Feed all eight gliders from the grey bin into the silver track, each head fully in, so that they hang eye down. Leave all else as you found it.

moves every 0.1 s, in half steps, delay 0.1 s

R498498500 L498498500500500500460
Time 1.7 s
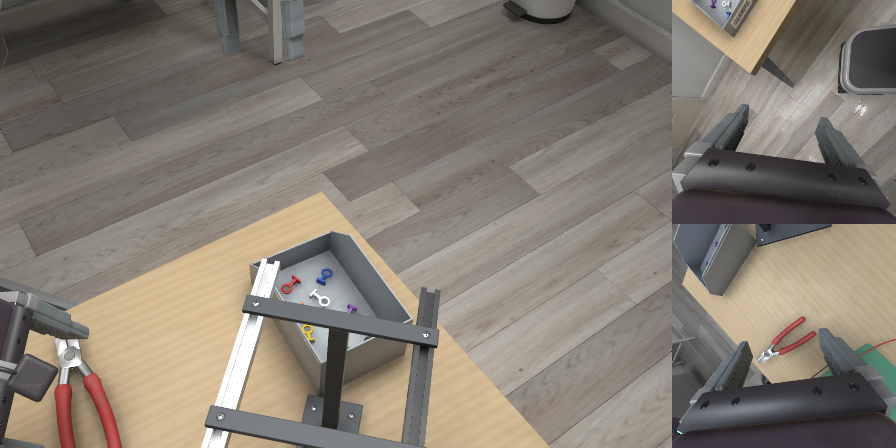C549 R447637319532591526496529404094e386540336 L482636444510591460416530545094e424539460

L500498488502506498460
L504494469504516497460
L506494445509530493467
L506496420516546487500
L508498406520558483500
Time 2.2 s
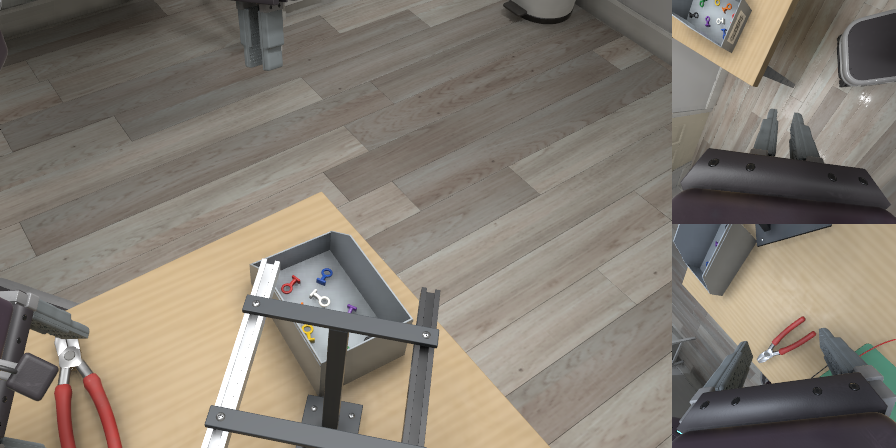C549 R447637319532591526496529404094e386540336 L483636433507593465430530565021e425540453

L510498400519562479500
L513502399517562477500
L517504398517560477500
L521506398517558475500
L525506397516556473500
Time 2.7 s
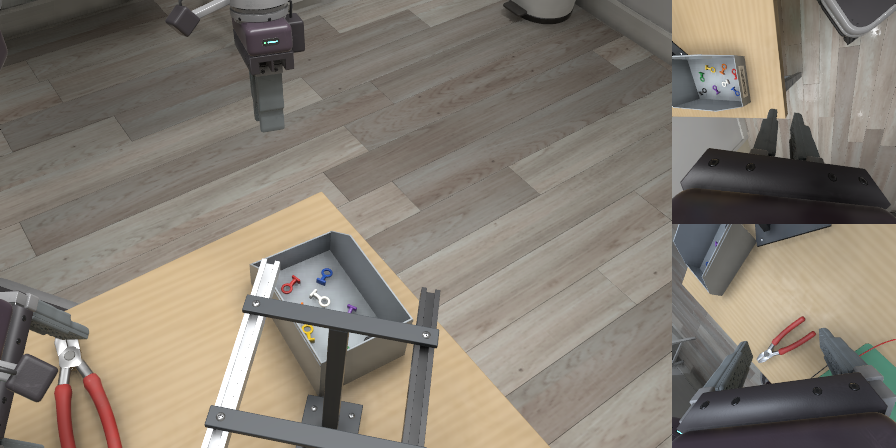C549 R447637319532591526496529404094e386540336 L488637405510597478482523596021e427544436

L529508397514554474500
L533510396514552474500
L539514397512548472500
L542518399510544472500
L541520409509538476500
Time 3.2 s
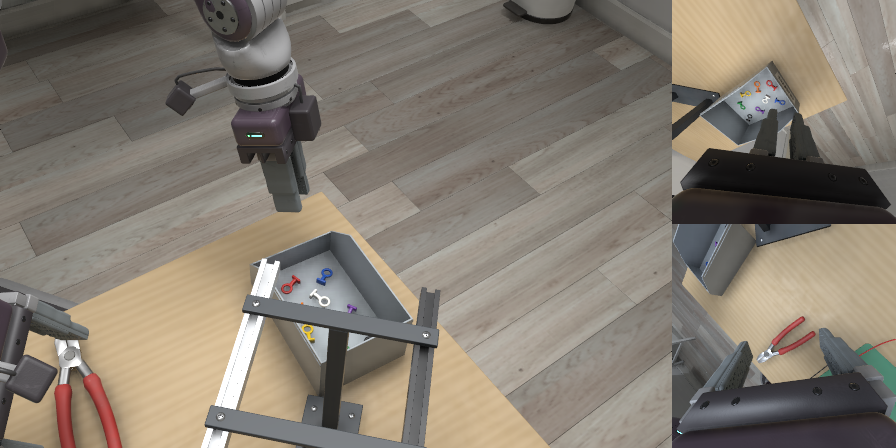C549 R447637319532591526496529404094e386540336 L496640380523596484527510596021e430552422

L536524426507530479500
L526522454504518485500
L513514480501508492500
L506506497
L500500502
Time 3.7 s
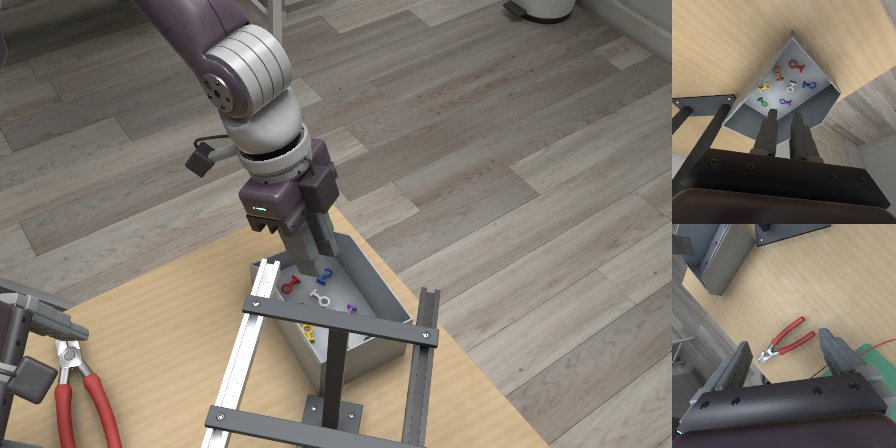C549 R447637319532591527496529404094e386540336 L503645365531594484546500589021e433564412

hold
hold
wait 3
L499496504
hold
hold
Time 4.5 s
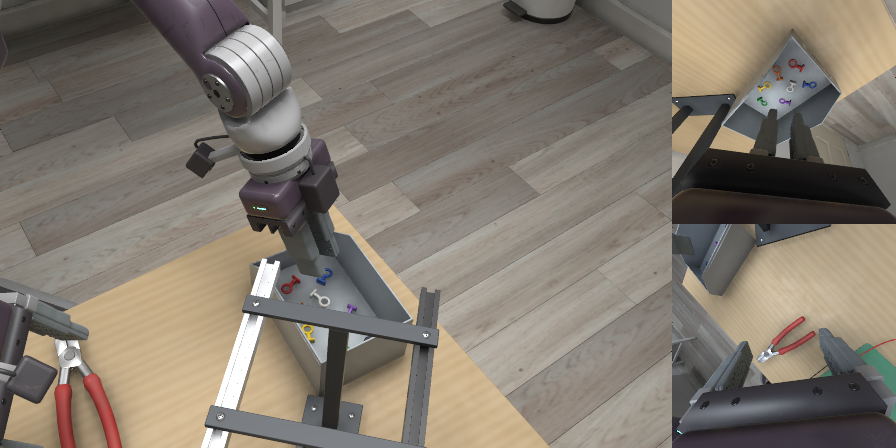C549 R447637319532591527496529404094e386540336 L503645366532593483546500589021e433564412

hold
L498498502
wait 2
L500502502495500491500
L503510504489500483500
L505532503489500483500
L508554503493500491500
L510562503503500506500
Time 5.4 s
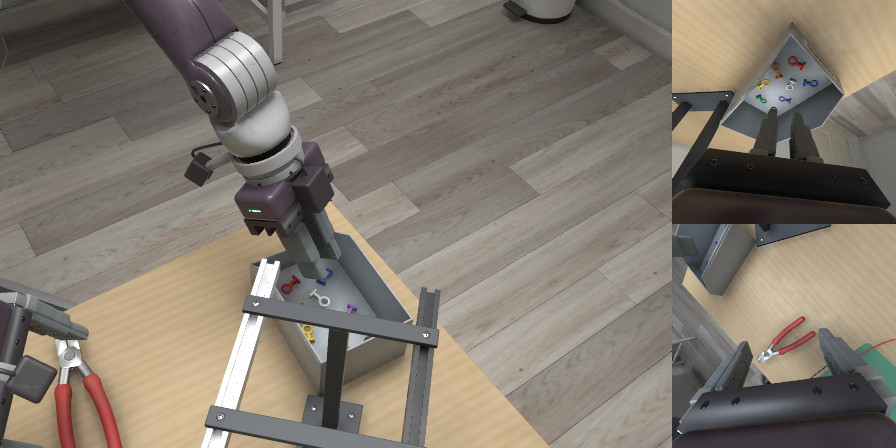C549 R447637319532591527496529404094e386540336 L505650366540589478546501589021e433564412

L510552503513500516500
L506532501510500515500
L500514502505500505500
L498502502
L498498502500500500500
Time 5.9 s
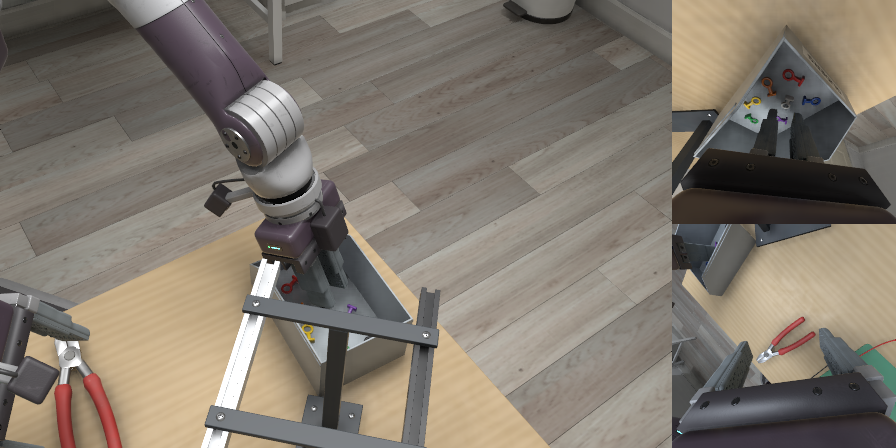C549 R447637319532591527496529404094e386540336 L507660366533593484546499589021e437574410

hold
hold
hold
hold
hold
L502504500
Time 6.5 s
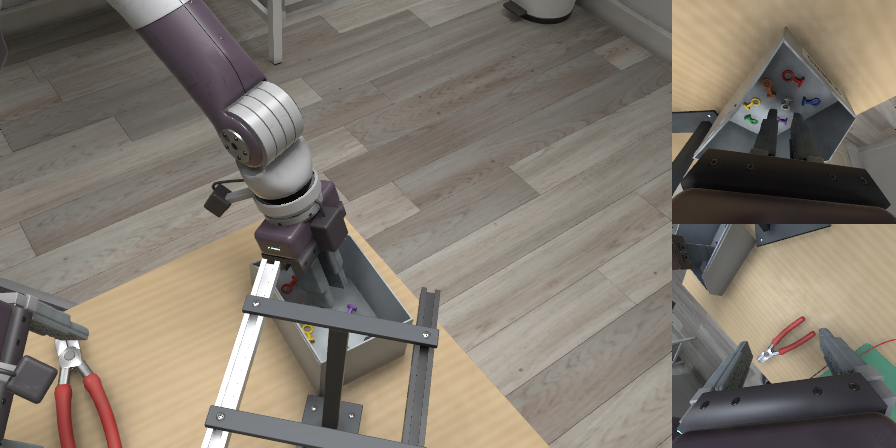C549 R447637319532591527496529404094e386540336 L507660366532593484546499589021e438574410

L506512499
L504516499
L500514502
L498510502
L498506502
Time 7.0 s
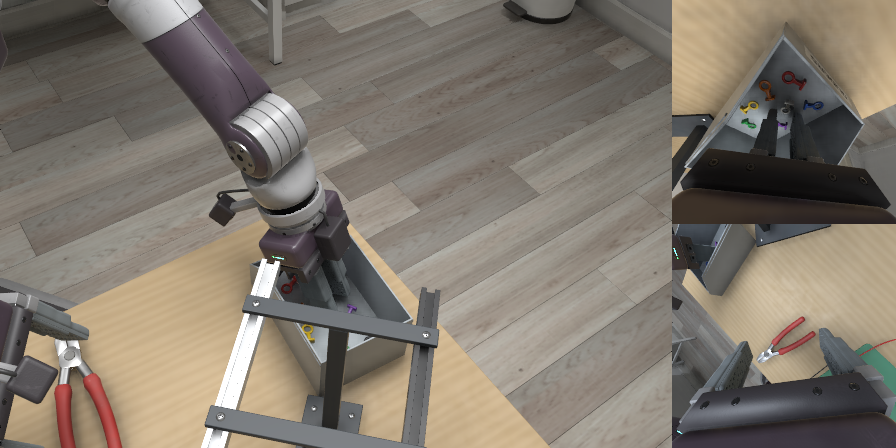C549 R447637319532591527496529404094e386540336 L508664365532593484546499589021e439577409

L498502502
hold
hold
L498498502500500500489
hold
hold
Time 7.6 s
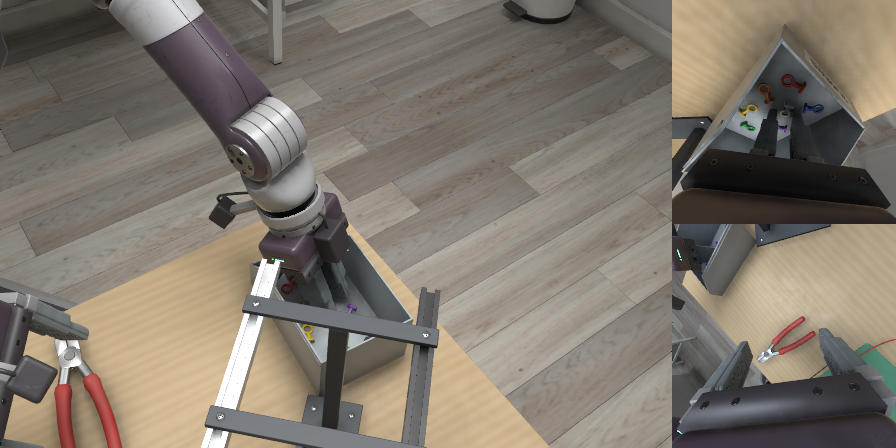C549 R447637319532591527496529404094e386540336 L508664365532593484546499589013e439578409

hold
hold
L498498502500500500497
hold
hold
L498494502
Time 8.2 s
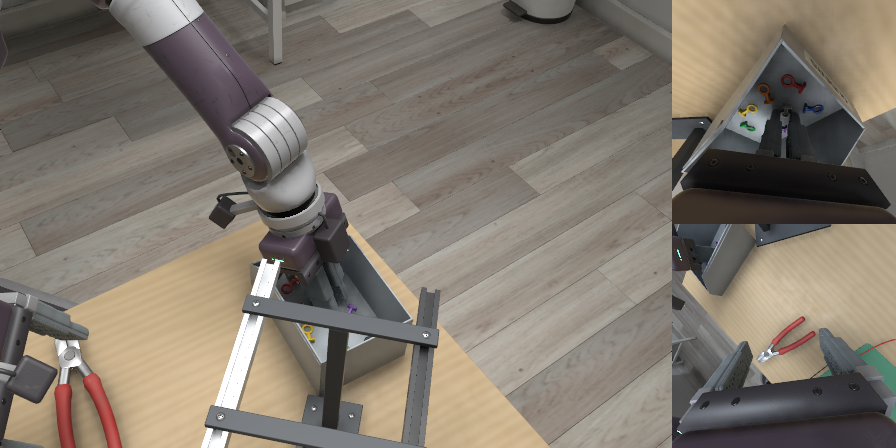C549 R447637319532591527496529404094e386540336 L508664365532593484546499589013e439578409

L498490502500500500508
L498482502
L498476502
L498480502
L498486500
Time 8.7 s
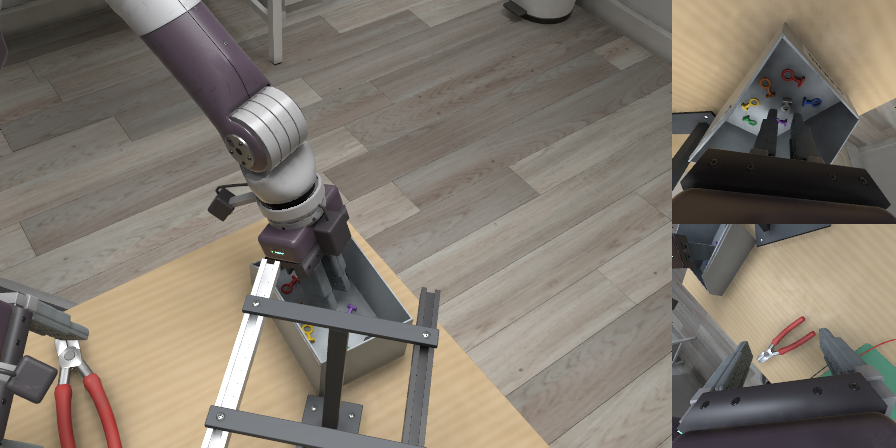C549 R447637319532591527496529404094e386540336 L508661366532593484546499589021e438576410

hold
L500496502
hold
L498498502
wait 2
L496492501500494502500
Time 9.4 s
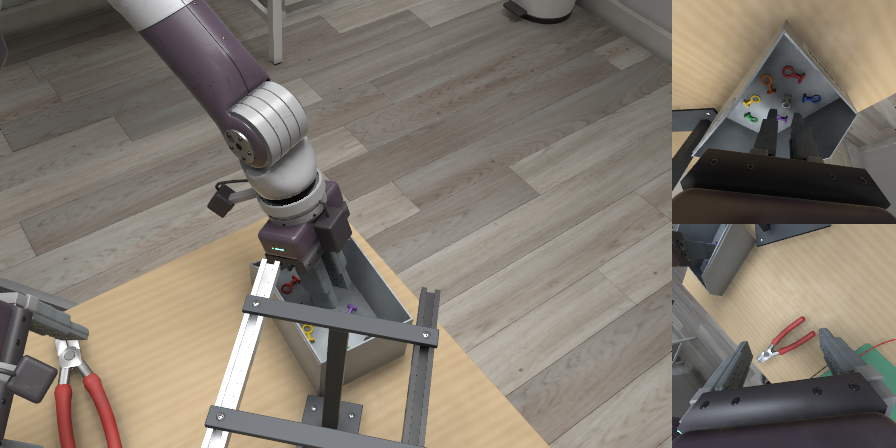C549 R447637319532591527496529404094e386540336 L508660365532593484546499589021e438575410

L496488501501486504500
L496496503501476506500
L499504504503472506500
L498506502503480504500
L498506502500490502500
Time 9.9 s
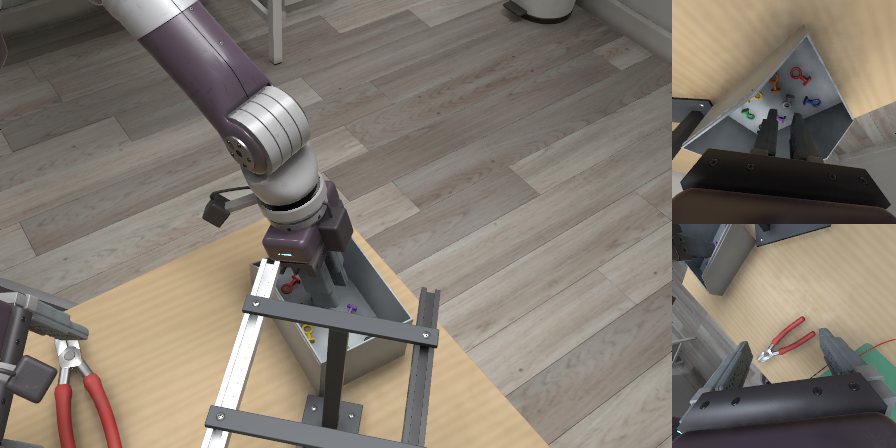C549 R447637319532591527496529404094e386540336 L507660365530595491529500596021e438578408

hold
hold
hold
L503506504
L507512505
L505514505
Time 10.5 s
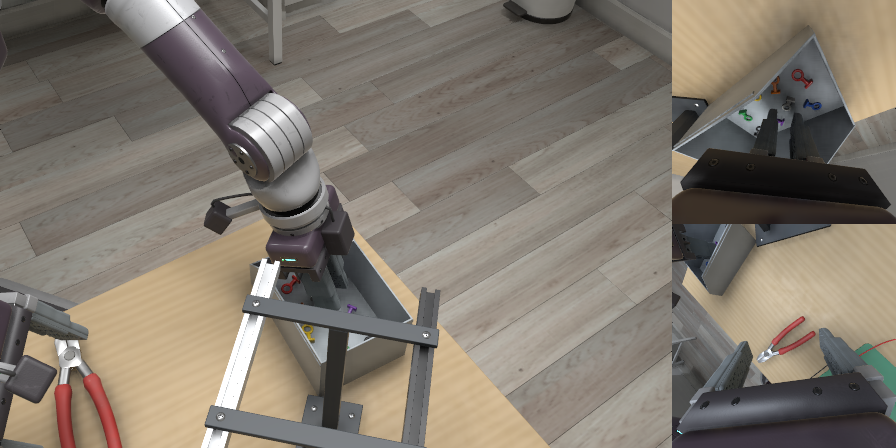C549 R447637319532591527496529404094e386540336 L508662366530595492527500596021e439580408

L500514502
L498510500
L498506500
hold
hold
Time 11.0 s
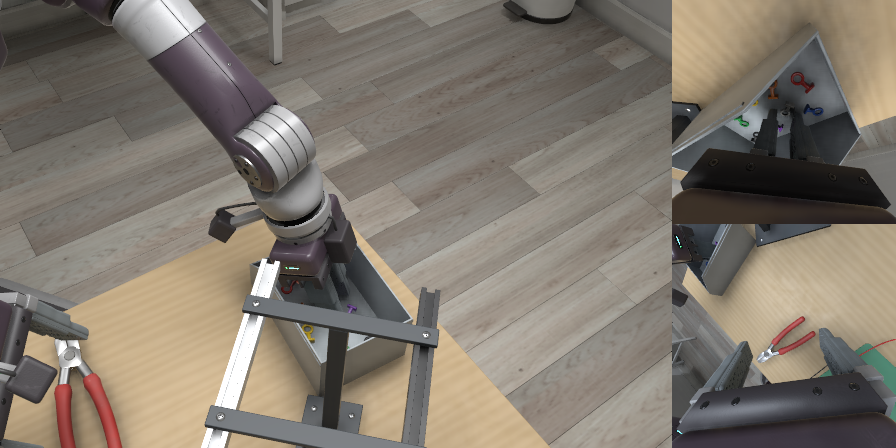C549 R447637319532591527496529404094e386540336 L508665366530595492527500596021e439582407

L498498502500500500489
hold
hold
hold
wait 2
L496482499503512493490
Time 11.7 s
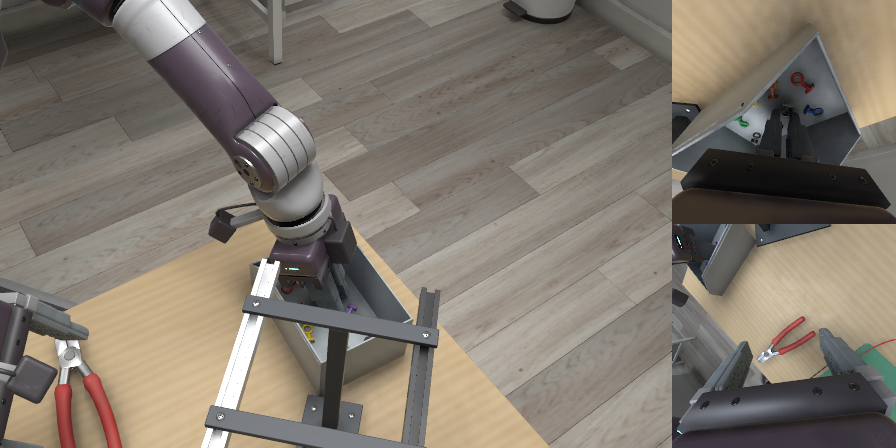C549 R447637319532591527496529404094e386540336 L508665366530595492527500596013e439582407

L491464495508530485500
L486450490514554474500
L484444486519572465500
L482442486522582460500
L480444487526584458500
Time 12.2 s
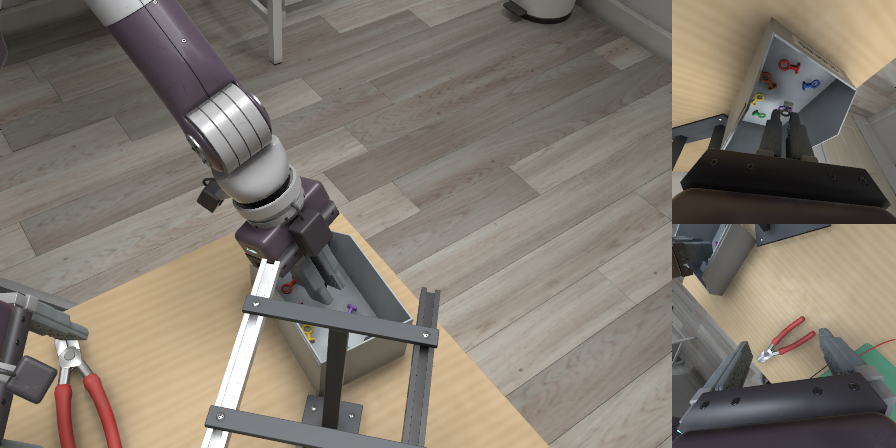C549 R447637319532591527496529404094e386540336 L505653363548586484569475568013e431566409

L482448488526586456500
L480454489526584454500
L480460489524578456500
L478466491524574458500
L481472495524570458500
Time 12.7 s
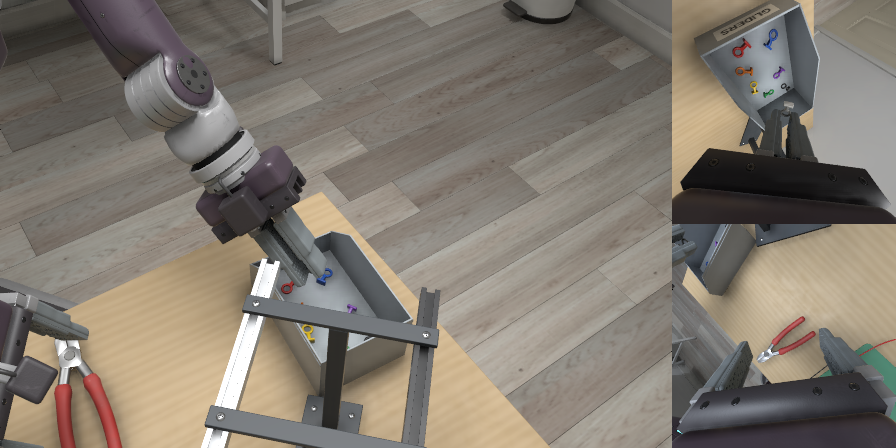C549 R447637319532591527496529404094e386540336 L501640359561569460574433497013e422560417

L481474497522570456500
L483474496523572450500
L483474496522576444500
L483476496522576442500
L485478496521576438500e498546531
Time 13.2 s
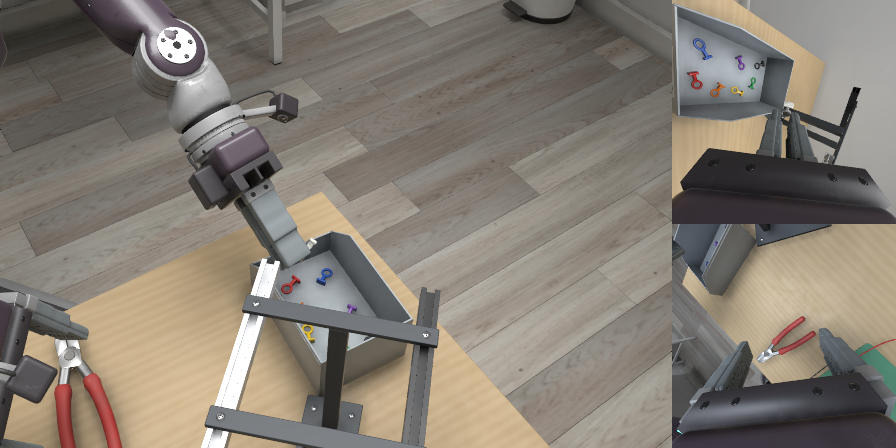C549 R447637319532591527496529404094e386540336 L497633357554552434515417446013e412575430

L489480494519576435500e517524518
L491480491516576433500e534510509
L493482491514574431500e545508504
L493484491512576432500
L494486489510576432500
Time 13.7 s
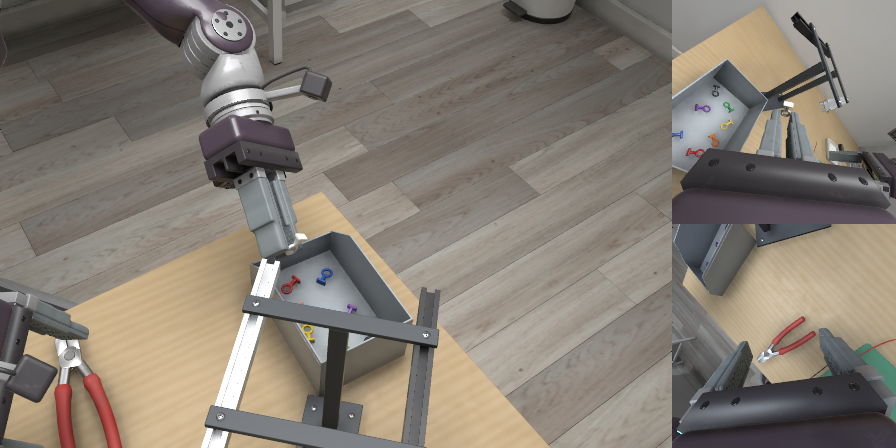C549 R447637319532591527496529404094e386540336 L494628354527540412429446454013e420579433

Re500502498 L494488487509576434500e567528488
L495490482505574439500e572522481
L495492479503564451500e567526476
Re504502497 L495494481501548465500e553522476
L494496487499528480500
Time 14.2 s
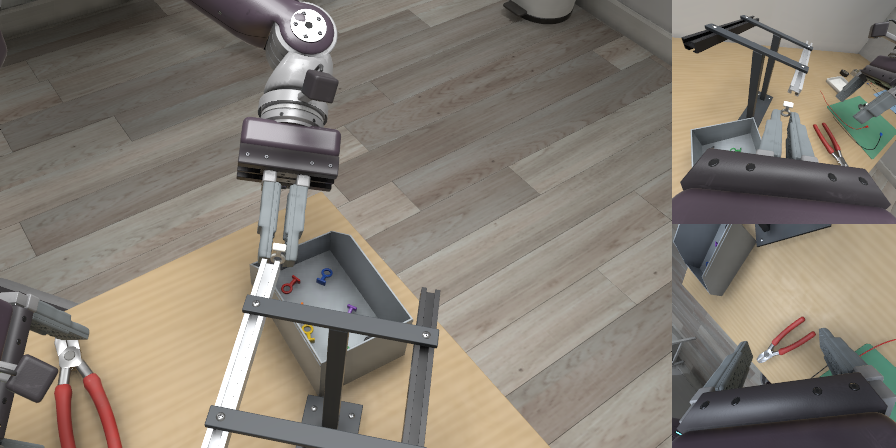C549 R447637319532591527496529404094e386540336 L493625349493540409400491504013e434585429

L495496493499510492500
L497496496500502498500
L498498500
hold
hold
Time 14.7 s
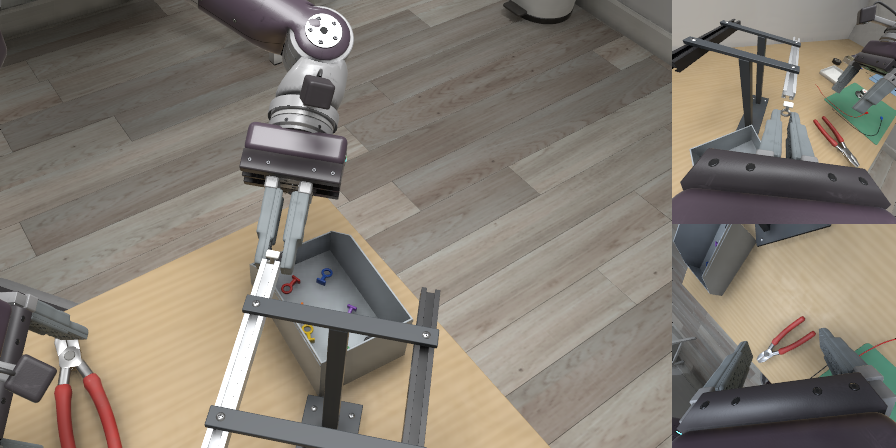C549 R447637319532591527496529404094e386540336 L493625348487541409401497513013e438587427

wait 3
L499498496500498498500
L501498492501498496500
L499496492
hold
L498498498
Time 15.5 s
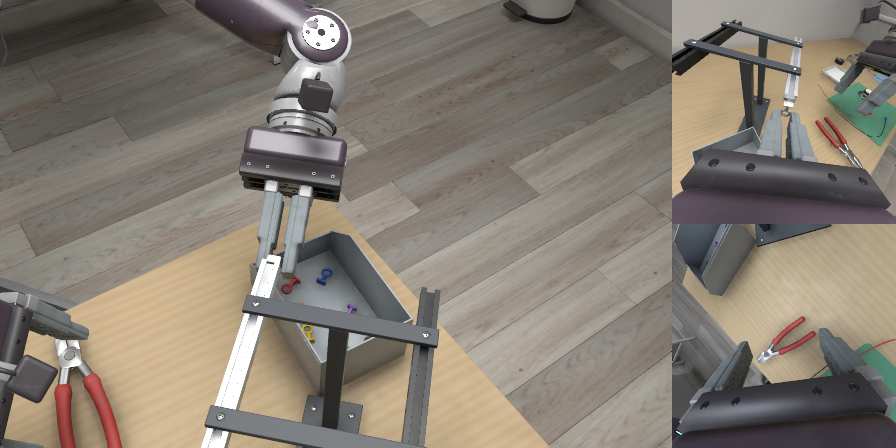C549 R447637319532591527496529404094e386540336 L493625346489541410401499512013e438586426

hold
L498498498
L497498496
L495498495
L495498493
